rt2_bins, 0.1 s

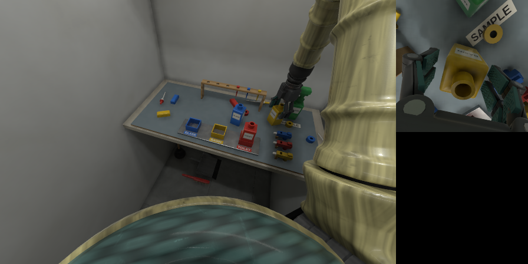R 627 -573 100, 0 0 -100, -100 -1 0, 82. Camera 126 -18 642, 63 -14 -76, -22 -97 0

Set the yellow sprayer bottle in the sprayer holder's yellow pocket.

0 128 128 128 128 128 128 159
